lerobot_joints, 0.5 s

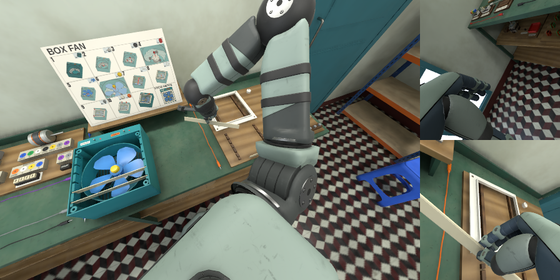R joints 143 31 23 128 63 4 47, 419 -325 143, -4 9 -100, 47 -88 -10, 0, tips 12 35 103, 20 42 105, 5 44 104, -8 36 47. L joints 153 33 -103 127 -58 8 -34, 141 589 169, 0 0 -100, -63 -78 0, 81, tips 13 10 103, 18 -89 104, 3 -89 105, -11 -90 102. Torso joints 720. Base. Head -43 57. Camera 104 -46 640, 40 -37 -84, -68 -74 0
{"right_j1.pos": 143.2, "right_j2.pos": 30.9, "right_j3.pos": 23.4, "right_j4.pos": 127.9, "right_j5.pos": 63.5, "right_j6.pos": 3.8, "right_j7.pos": 47.0, "right_grip.pos": 0, "right_thumb_x.pos": 11.9, "right_thumb_y.pos": 34.9, "right_thumb_z.pos": 102.7, "right_index_x.pos": 19.7, "right_index_y.pos": 42.4, "right_index_z.pos": 105.2, "right_middle_x.pos": 5.0, "right_middle_y.pos": 44.3, "right_middle_z.pos": 104.1, "right_ring_x.pos": -8.2, "right_ring_y.pos": 35.7, "right_ring_z.pos": 47.2, "left_j1.pos": 153.0, "left_j2.pos": 33.2, "left_j3.pos": -103.2, "left_j4.pos": 126.8, "left_j5.pos": -58.0, "left_j6.pos": 8.5, "left_j7.pos": -33.9, "left_grip.pos": 100, "left_thumb_x.pos": 12.6, "left_thumb_y.pos": 10.3, "left_thumb_z.pos": 103.3, "left_index_x.pos": 17.7, "left_index_y.pos": -89.0, "left_index_z.pos": 104.3, "left_middle_x.pos": 3.4, "left_middle_y.pos": -89.5, "left_middle_z.pos": 105.3, "left_ring_x.pos": -10.6, "left_ring_y.pos": -90.1, "left_ring_z.pos": 102.1, "t1.pos": 720.2, "forward.pos": 0.0, "left.pos": 0.0, "turn_left.pos": 0.0, "pan.pos": -42.6, "tilt.pos": 57.2}

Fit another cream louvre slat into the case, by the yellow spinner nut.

{"right_j1.pos": 140.7, "right_j2.pos": 15.9, "right_j3.pos": 38.2, "right_j4.pos": 125.7, "right_j5.pos": 62.0, "right_j6.pos": -0.4, "right_j7.pos": 45.5, "right_grip.pos": 0, "right_thumb_x.pos": 21.4, "right_thumb_y.pos": 76.9, "right_thumb_z.pos": 67.5, "right_index_x.pos": 11.9, "right_index_y.pos": 15.9, "right_index_z.pos": 87.6, "right_middle_x.pos": 2.9, "right_middle_y.pos": 21.6, "right_middle_z.pos": 87.4, "right_ring_x.pos": -8.2, "right_ring_y.pos": 35.8, "right_ring_z.pos": 47.1, "left_j1.pos": 153.0, "left_j2.pos": 33.2, "left_j3.pos": -103.3, "left_j4.pos": 126.7, "left_j5.pos": -58.1, "left_j6.pos": 8.4, "left_j7.pos": -33.9, "left_grip.pos": 100, "left_thumb_x.pos": 12.6, "left_thumb_y.pos": 10.3, "left_thumb_z.pos": 103.3, "left_index_x.pos": 17.8, "left_index_y.pos": -89.0, "left_index_z.pos": 104.3, "left_middle_x.pos": 3.4, "left_middle_y.pos": -89.5, "left_middle_z.pos": 105.3, "left_ring_x.pos": -10.6, "left_ring_y.pos": -90.1, "left_ring_z.pos": 102.1, "t1.pos": 720.2, "forward.pos": 0.0, "left.pos": 0.0, "turn_left.pos": 0.0, "pan.pos": -42.5, "tilt.pos": 57.2}
